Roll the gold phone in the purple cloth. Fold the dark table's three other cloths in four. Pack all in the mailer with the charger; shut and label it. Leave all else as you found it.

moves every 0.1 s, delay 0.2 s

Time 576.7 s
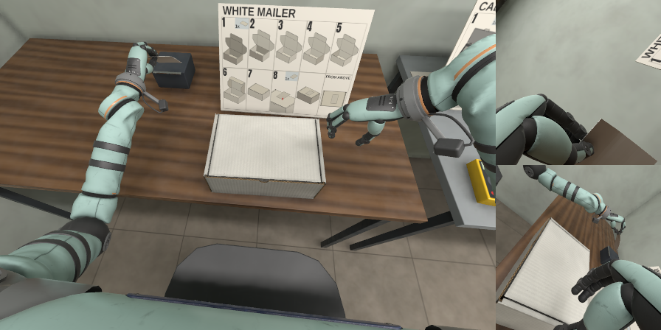C561 R549588314500600505409498541040t513513605i518566606m504566606e614587264 L435591385508547588496588453000t513467603i517458605m503458605e415613267 E506554

L503496497
L501498498
hold
hold
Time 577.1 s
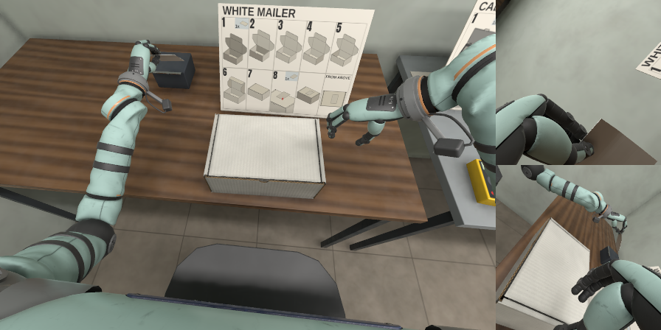C561 R549588314500600505409498541040t513513605i518566606m504566606e614587264 L437590384508547588495588453000t513467603i517458605m503458605e417614267 E506554

B499500500
B491500500
B477500500
B462500500
B452500500
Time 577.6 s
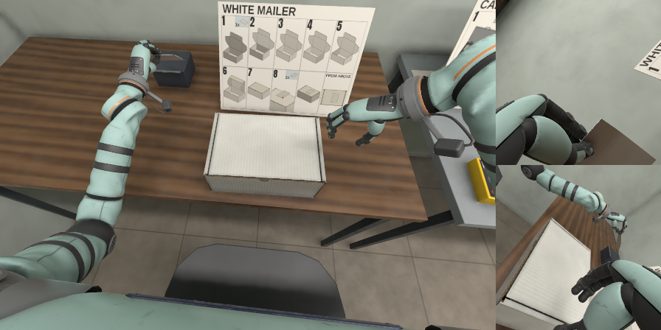C562 R548589313500600505409498541040t513513605i518566606m504566606e614586261 L437591382508548588495588453000t513467603i517458605m503458605e416614263 E506554

B447500500
B449500500
B456500501
B469500501
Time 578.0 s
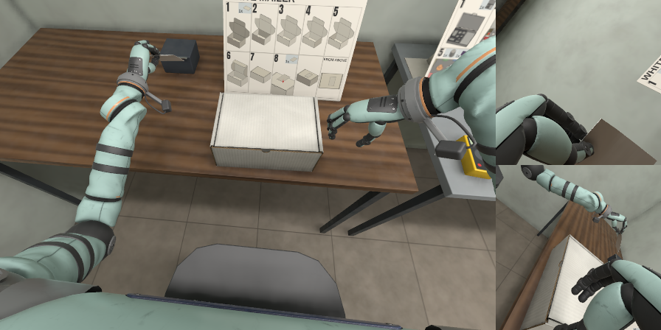C561 R549588314500600506409498541040t513513605i518566606m504566606e614587266 L437589384508546588496589454000t513467603i517458605m503458605e417614268 E506554

B485500500
hold
Lt500492497i500506497
hold
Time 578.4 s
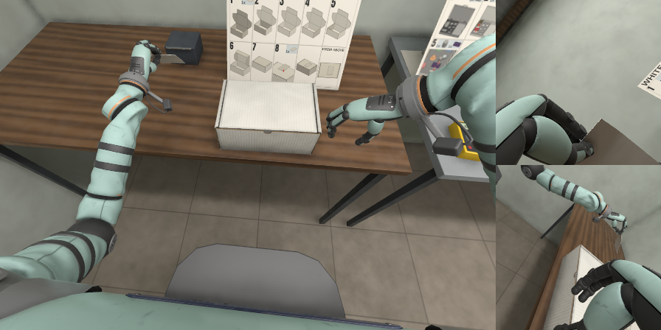C561 R549588315500600506409498541040t513513605i518566606m504566606e614587266 L437590385508546588496589454000t513467603i517458605m503458605e417614269 E506554

hold
hold
hold
hold
